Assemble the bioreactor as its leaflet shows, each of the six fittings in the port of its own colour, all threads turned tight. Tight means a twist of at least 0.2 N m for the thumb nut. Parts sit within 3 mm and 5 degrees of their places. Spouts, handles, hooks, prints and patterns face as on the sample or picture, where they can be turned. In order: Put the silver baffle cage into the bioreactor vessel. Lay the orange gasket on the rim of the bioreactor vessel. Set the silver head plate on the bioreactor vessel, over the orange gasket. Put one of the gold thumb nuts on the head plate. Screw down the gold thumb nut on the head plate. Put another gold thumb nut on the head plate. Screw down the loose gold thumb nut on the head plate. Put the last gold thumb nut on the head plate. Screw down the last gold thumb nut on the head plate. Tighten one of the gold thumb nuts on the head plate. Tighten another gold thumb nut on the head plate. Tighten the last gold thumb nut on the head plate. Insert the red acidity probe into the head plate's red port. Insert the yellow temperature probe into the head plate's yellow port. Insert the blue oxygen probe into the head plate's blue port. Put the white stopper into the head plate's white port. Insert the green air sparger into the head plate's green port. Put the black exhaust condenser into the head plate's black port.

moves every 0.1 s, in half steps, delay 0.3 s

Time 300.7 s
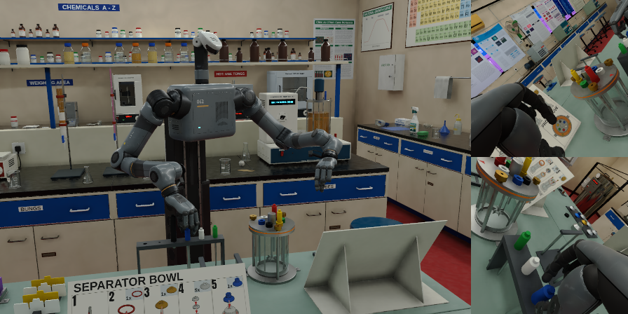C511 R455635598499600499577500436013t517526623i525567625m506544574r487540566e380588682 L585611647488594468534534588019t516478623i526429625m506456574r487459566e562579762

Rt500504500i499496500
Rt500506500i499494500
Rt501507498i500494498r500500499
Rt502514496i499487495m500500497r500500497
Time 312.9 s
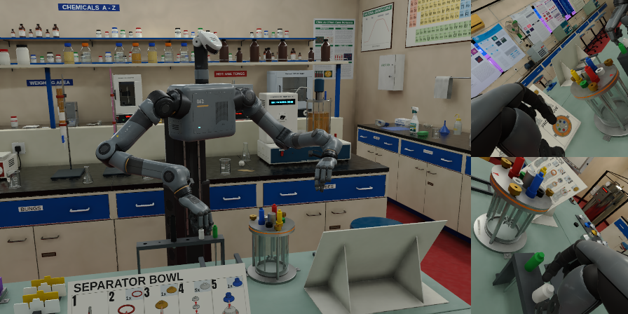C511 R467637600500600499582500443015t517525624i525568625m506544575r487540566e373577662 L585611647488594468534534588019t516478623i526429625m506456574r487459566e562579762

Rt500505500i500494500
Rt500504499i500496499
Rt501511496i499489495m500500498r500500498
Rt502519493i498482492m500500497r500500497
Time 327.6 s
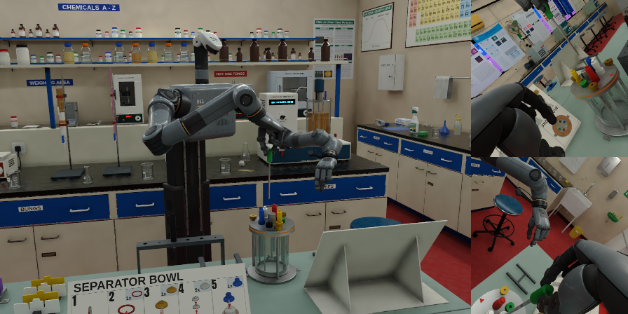C511 R535568607500600500591500542003t517532623i525559624m506545563r486543557e437555615 L585611647488594468534534588019t516478623i526429625m506456574r487459566e562579762

R504550501500496500500
R500526500
hold
hold
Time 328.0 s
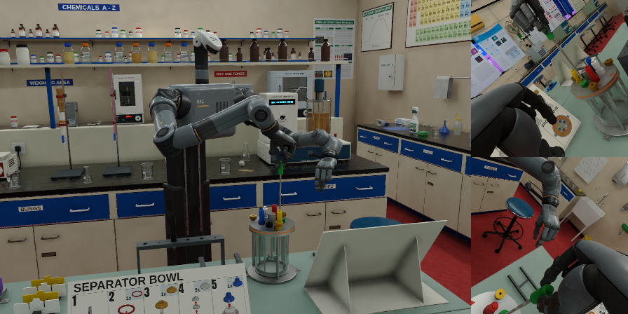C511 R541581607500600500587500550003t517532623i525559624m506545563r486543557e440559617 L585611647488594468534534588019t516478623i526429625m506456574r487459566e562579762

hold
R500500500
R503504500
R507506501
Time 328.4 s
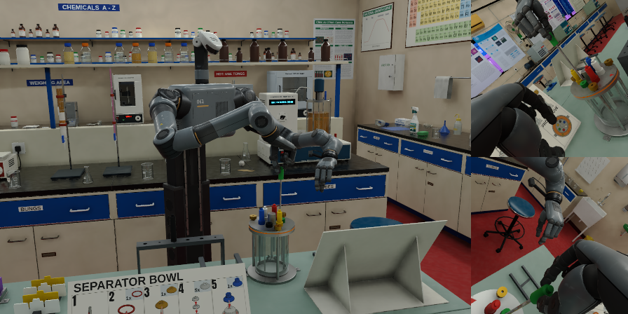C511 R541583607500600499586500550003t517532623i525559624m506545563r486543557e440559617 L585611647488594468534534588019t516478623i526429625m506456574r487459566e562579762

R510506500
R506508499
R502510501
R499510502
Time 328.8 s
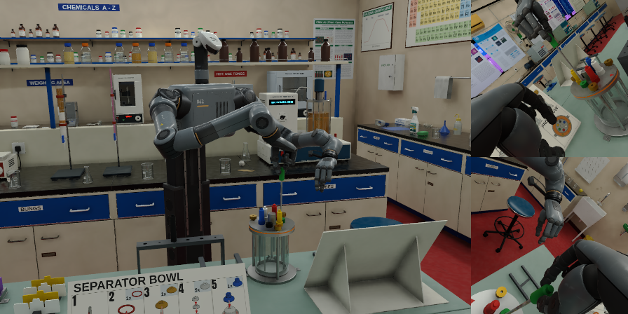C511 R542584607500600500586500550003t517532623i525559624m506545563r486543557e441559617 L585611647488594468534534588019t516478623i526429625m506456574r487459566e562579762

R499510502
R500512500
R500512500
R500510500
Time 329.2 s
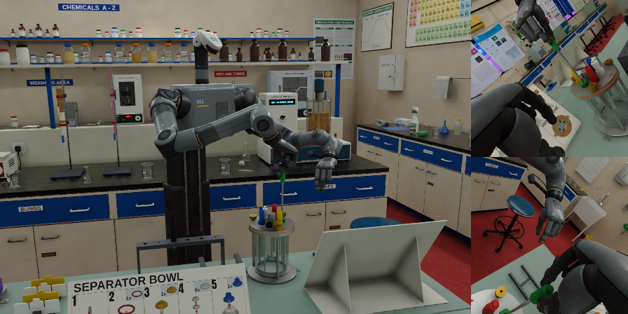C511 R543586607501600499586500550003t517532623i525559624m506545563r486543557e441560618 L585611647488594468534534588019t516478623i526429625m506456574r487459566e562579762

hold
hold
R498510499501500498500
R496524499500502497500
R493540499501502496500
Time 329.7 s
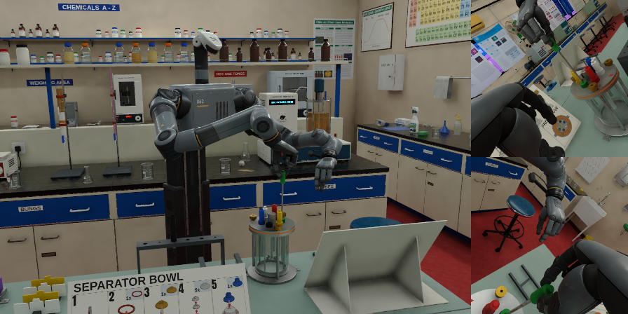C511 R543587607501600499586500550003t517532623i525559624m506545563r486543557e441560618 L584611647488594468534534588019t516478623i526429625m506456574r487459566e562579762

R493560499
R496574499
R498582499500500500500
R500582497
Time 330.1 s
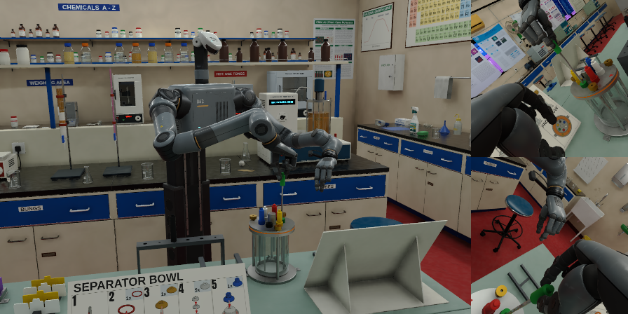C511 R542591607504600500587497550003t517532623i525559624m506545563r486543557e439564619 L584611647488594468534534588019t516478623i526429625m506456574r487459566e562579762

R498582499
R498582499
R498572499
R498560499
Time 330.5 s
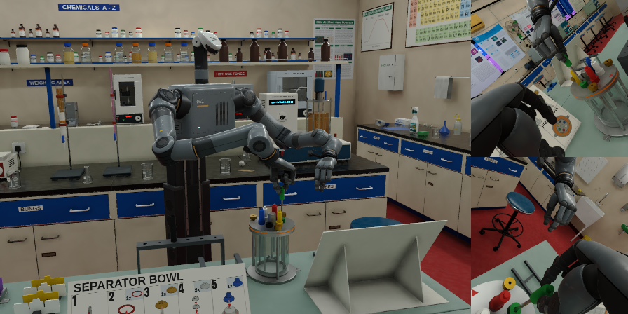C511 R542605607504600499587497550003t517532623i525559624m506545563r486543557e438569622 L584611647488594468534534588019t516478623i526429625m506456574r487459566e562579762

R498540499
hold
hold
hold
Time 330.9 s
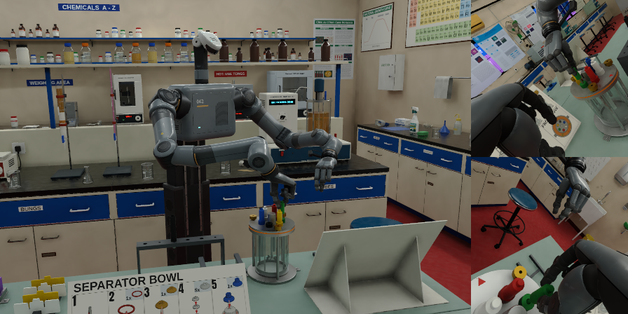C511 R542617607504600499587497550003t517532623i525559624m506545563r486543557e438572625 L584611647488594468534534588019t516478623i526429625m506456574r487459566e562579762

R497518500t505522492i498479490
R499526502t505523492i498478490
R499530502t505523491
R498528499
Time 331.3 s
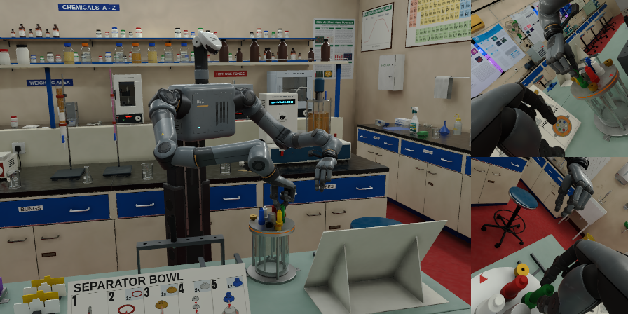C511 R542618607504600499587497550003t517532623i525559624m506545563r486543557e438572625 L584611647488594468534534588019t516478623i526429625m506456574r487459566e562579762

R498522499
hold
hold
hold
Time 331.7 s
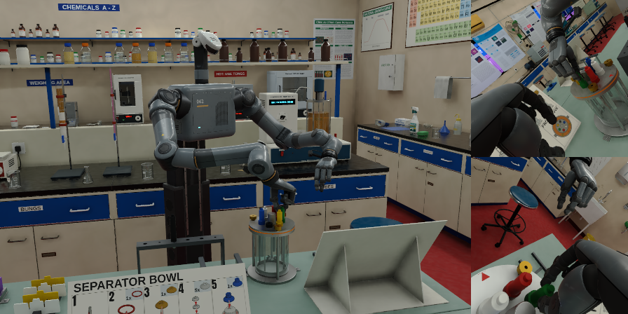C511 R542621607504600499587497550003t516532623i525559624m506545563r486543557e439572625 L584611647488594468534534588019t516478623i526429625m506456574r487459566e562579762

R498508499500500500500
R498496499t503522492
R498496499
hold
R498496499
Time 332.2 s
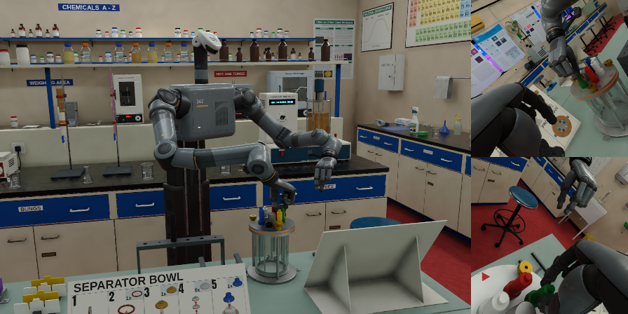C511 R542621607505600499587497550003t516532623i525559624m506545563r486543557e438573625 L584611647488594468534534588019t516478623i526429625m506456574r487459566e562580762

hold
hold
R500504500t507522493
R497510500
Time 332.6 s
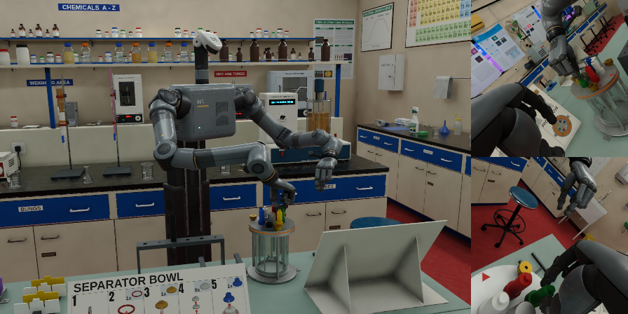C511 R541620607504600499587497550002t514533622i525559624m506545563r486543557e438573625 L585611647488594468534534588019t516478623i526429625m506456574r487459566e562579762

R497514500
R497518500500500500500
R497520500
hold
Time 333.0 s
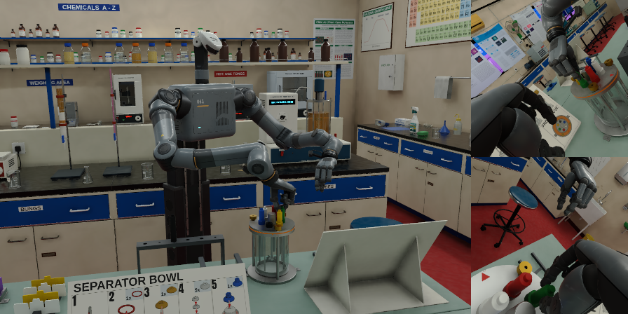C511 R541621607505600499587496550002t514533623i525559624m506545563r486543557e438573625 L584611647488594468534534588019t516478623i526429625m506456574r487459566e562579762

hold
R496518499
R495518496
hold
Rt508521492
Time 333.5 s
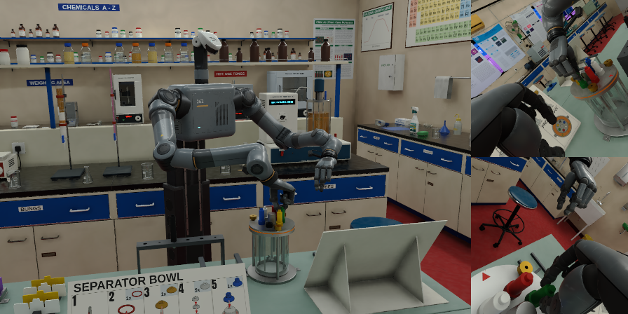C511 R541621607506600499587496550002t514533623i525559624m506545563r486543557e437573626 L584611647488594468534534588019t516478623i526429625m506456574r487459566e562579762

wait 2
Rt504511497i499489496
R496516499t499500500i500499500
R496512499t500499500i500501500
R497508497t500498500i500501500
R497494497t500498500i500501500
R496488499t500497500i500501499
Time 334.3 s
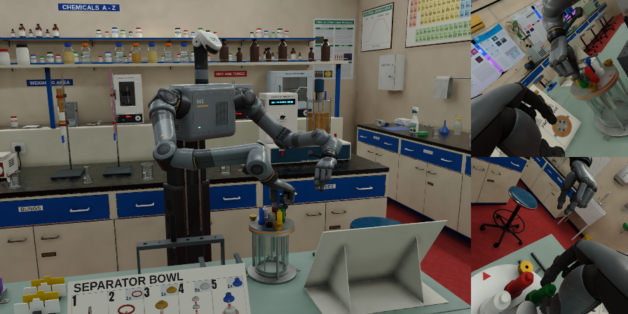C511 R541622607505600499587496550004t513532623i525561625m506545563r486543557e437573626 L584611647488594468534534588019t516478623i526429625m506456574r487459566e562580762

R497490500i500501499
Ri500501499
hold
hold
